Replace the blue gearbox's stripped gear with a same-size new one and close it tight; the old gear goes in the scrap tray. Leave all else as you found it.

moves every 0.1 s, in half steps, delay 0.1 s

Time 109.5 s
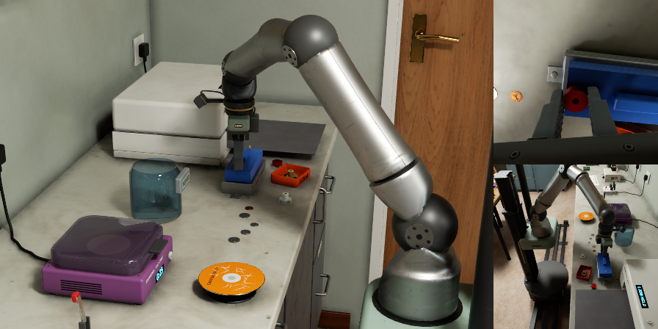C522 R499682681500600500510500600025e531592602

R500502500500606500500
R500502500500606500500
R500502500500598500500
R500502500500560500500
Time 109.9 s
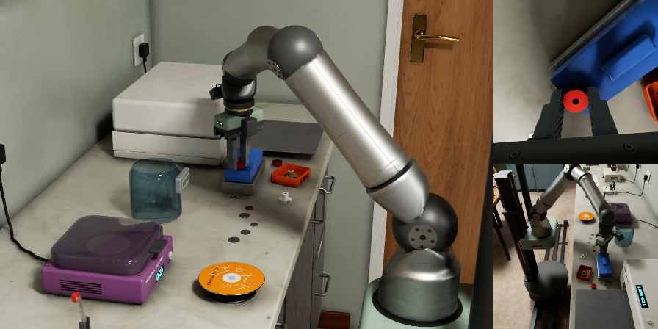C522 R499682681500600500579500561025e524596598

R500502500500520500500
hold
hold
R500502500500500500510
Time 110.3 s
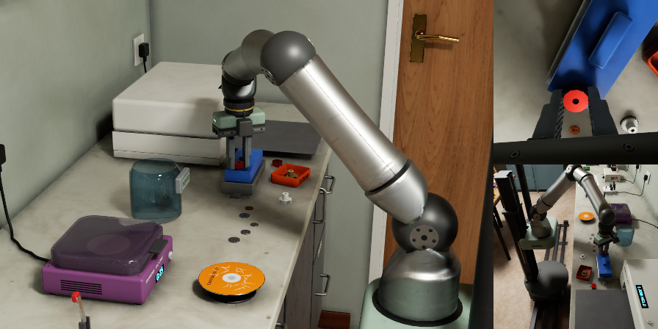C522 R499682681500600500593500537025e522598597

R500502500500500500508
hold
hold
R500498500500474500500
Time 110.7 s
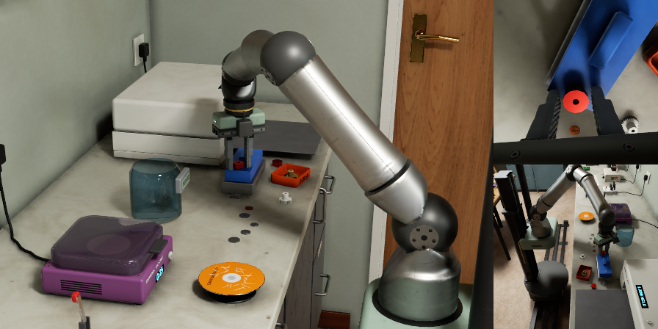C522 R499682681500600500593500537033e522598597

R500500500500432500500
R500500500500404500500
R500500500500396500500
R500498500500394500500
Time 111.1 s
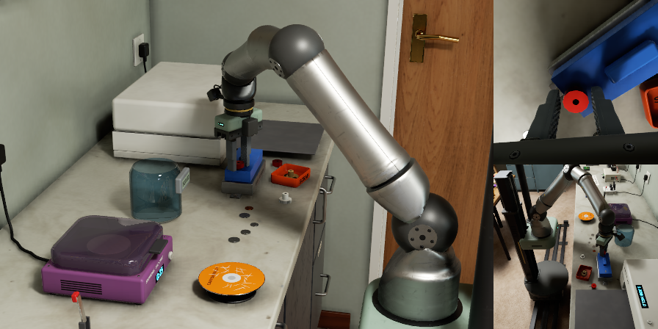C522 R499682681500600500559500580033e526595599

R500498500500394500500
R499500502500394500500
R500500500500394500500
R500500500500394500500
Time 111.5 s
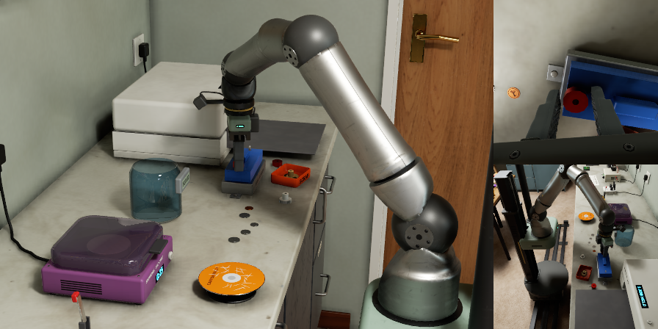C522 R499682681500600500482500598033e532592603

R500500500500394500500
R500500500500394500500
R500500500500394500500
R500500500500396500500
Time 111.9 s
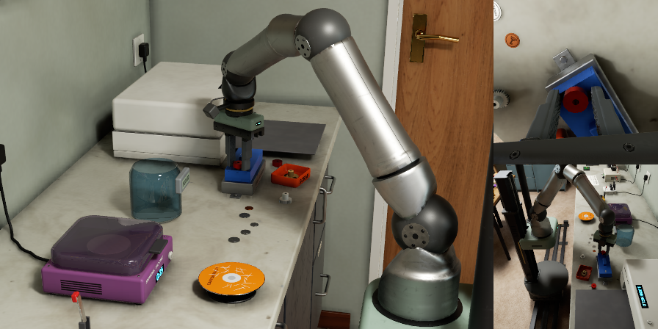C522 R499682681500600500415499553033e538590606

R500500500500396500500
R502500501500394500500
R502500501500394500500
R500500500501394498500
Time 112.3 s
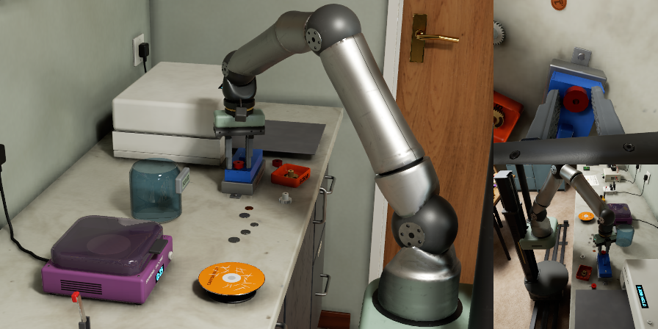C522 R499682681499600500403499475033e543588609

R498500499501394498500
R500500500498394499500
R502500501498394499500
R500500500500394500500
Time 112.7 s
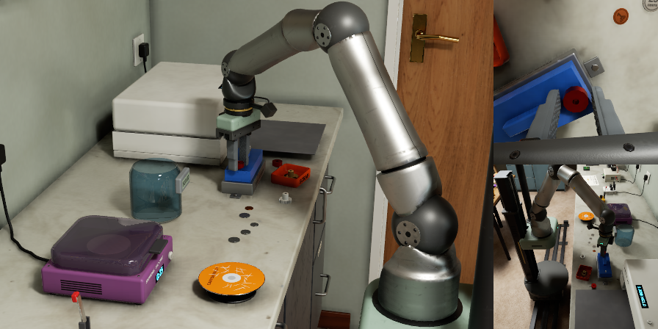C522 R499682681500600500452500412033e547588613

R498500499500394500500
R500500500500396500500
R500500500500396500500
R500500500500394500500
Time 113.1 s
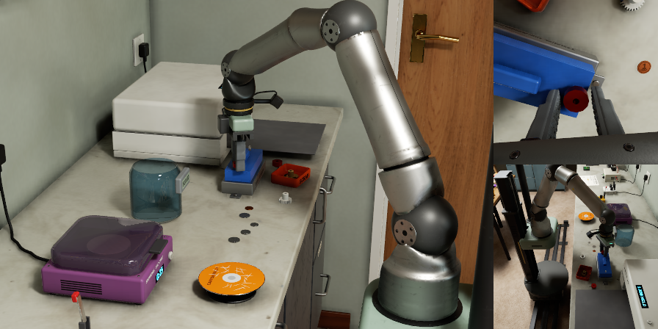C522 R499682681500600500531500405033e551587616

R500500500500394500500
R502500501500394500500
R500500500500394500500
R500500500500394500500
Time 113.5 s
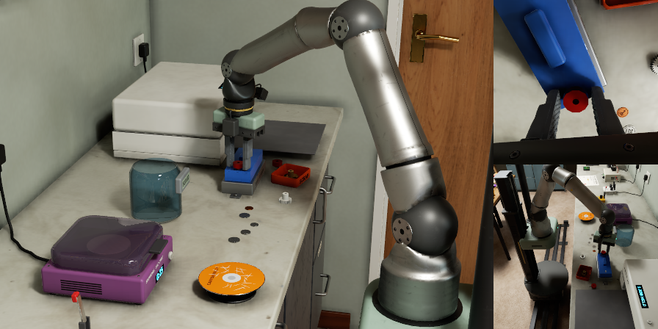C522 R499682681500600500591500459033e554587619

R500500500500394500500
R500500500500394500500
R500500500500394500500
R500500500500420500500
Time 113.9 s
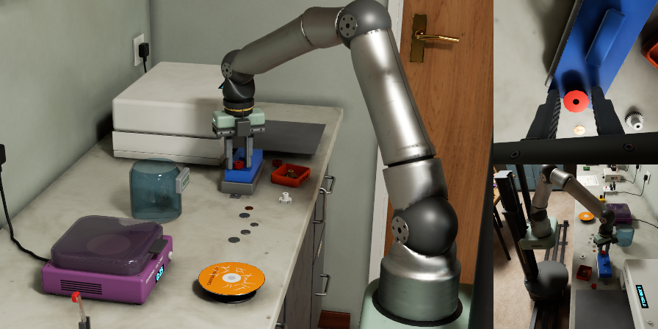C522 R499682681500600501592500539033e558588622

R500500500500464500500
hold
hold
R500500500500500500468
hold
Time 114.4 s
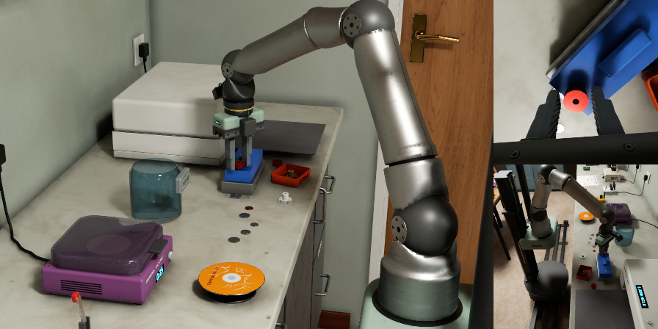C522 R499682681500600501579500562033e560588624

hold
hold
hold
hold
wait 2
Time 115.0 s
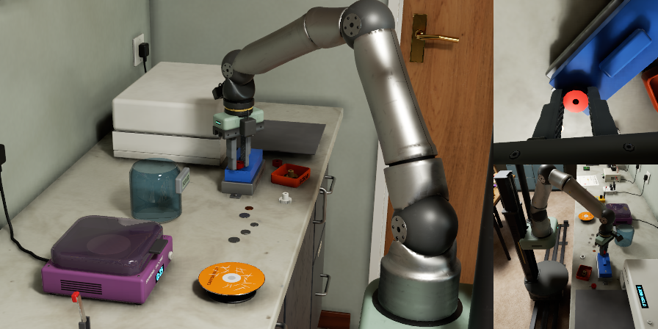C522 R499682681500600501579500562025e560588624

R500500500500524500500
R500500500500568500500
R500500500500598500500
R500500500500606500500
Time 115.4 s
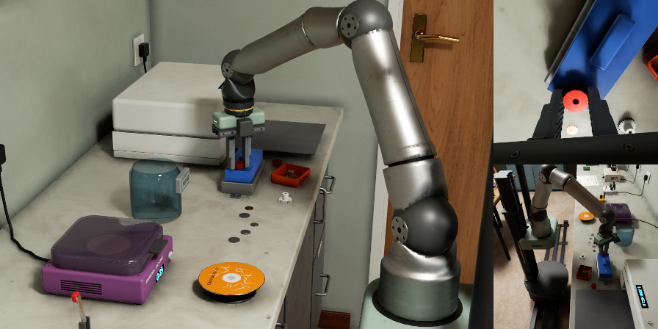C522 R499682681500600501595500531025e559588623

R500500500500606500500
R500500500500606500500
R500500500500606500500
R500500500500606500500
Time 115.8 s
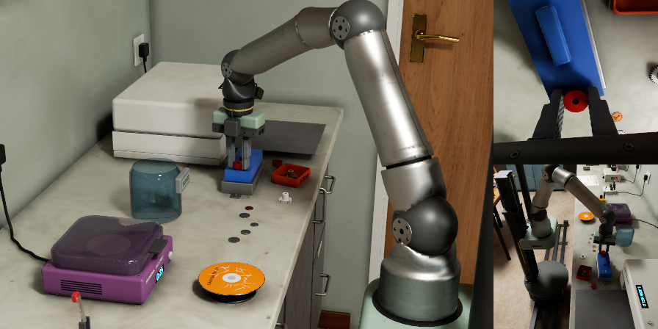C522 R499682681500600500588500452025e555588619

R500500500500606500500
R500500500500606500500
R500500500502606501500
R500500500502606501500
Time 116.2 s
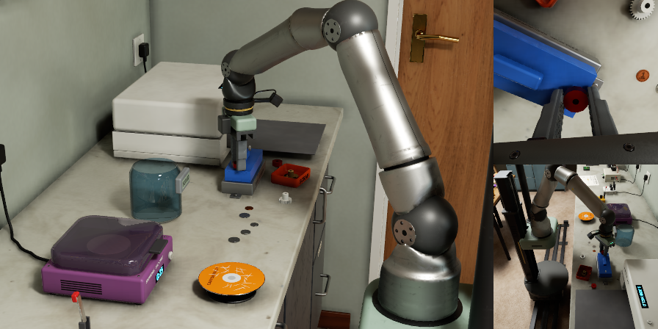C522 R499682681500600500524500403025e551587616

R500500500500606500500
R500500500500606500500
R500500500500604500500
R500500500500604500500
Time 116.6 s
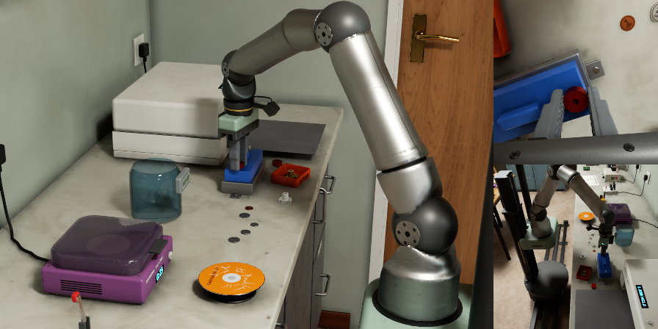C522 R499682681500600500446500416025e547588613

R500500500500606500500
R500500500500606500500
R500500500500606500500
R500500500500606500500
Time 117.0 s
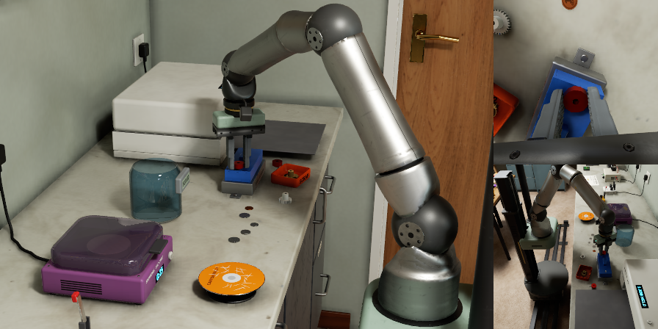C522 R499682681500600500402500482025e543588610

R500502500500606500500
R500502500500606500500
R500502500500606500500
R500502500500606500500
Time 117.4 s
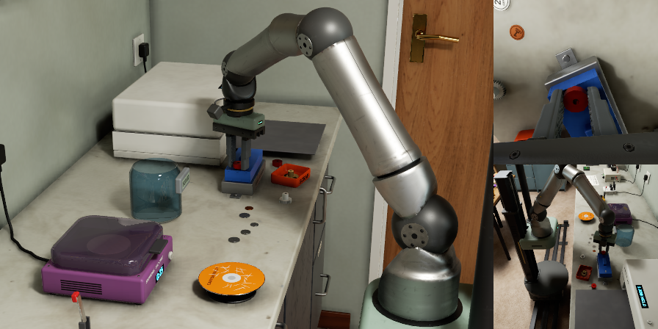C522 R499682681500600500420500560025e539589607

R500502500500606500500
R500502500500606500500e468514481
R500502500500606500500
R500502500500606500500
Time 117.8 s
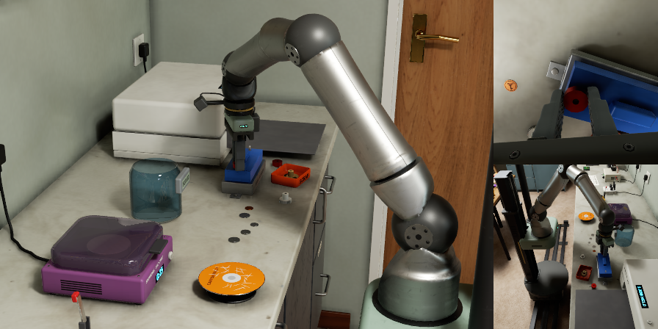C522 R499682681499600500489500599025e533592603

R502502501500606500500
R500502500500606500500
R500502500498606499500
R500502500498606499500
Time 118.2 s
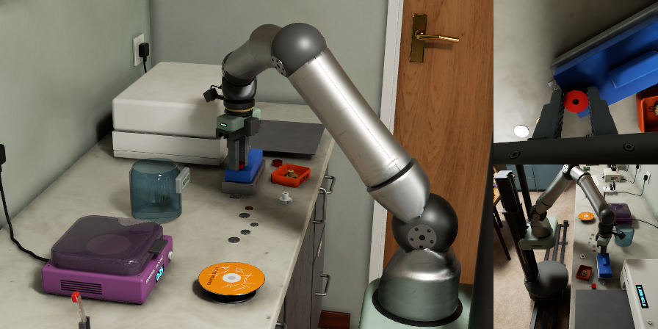C522 R499682681499600500565500576025e527595599

R500502500500582500500
R500500500500538500500
hold
hold
